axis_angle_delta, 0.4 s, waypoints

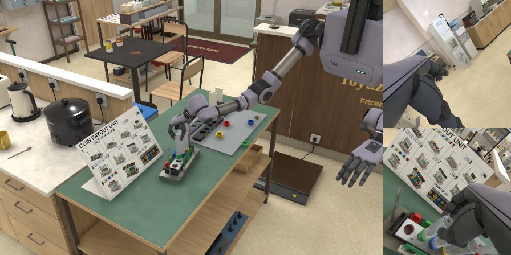R 637 -468 194, 0 0 -100, 50 -86 0, 18, tips 15 30 124, 22 64 125, 5 63 125, -12 43 56, -28 41 51. L 470 294 367, 34 -3 -94, -94 -3 -33, 96, tips 15 12 123, 26 -105 124, 5 -106 125, -16 -106 122, -40 -102 103. Base. Camera 1389 680 1116, -50 -68 -53, -80 60 -3

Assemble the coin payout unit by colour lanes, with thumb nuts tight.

right position: 0.0 -0.1 -0.2; rotation: -0.29 0.51 -0.81 0.6; gripper: 0.3; thumb: 0.3 2.2 -0.8; index: -0.1 -1.3 -0.4; middle: 0.0 -1.1 -0.4; ring: 0.0 -0.1 0.1; little: 0.0 0.0 0.0
left position: 0.0 0.0 0.0
base: 0.0 0.0 0.0
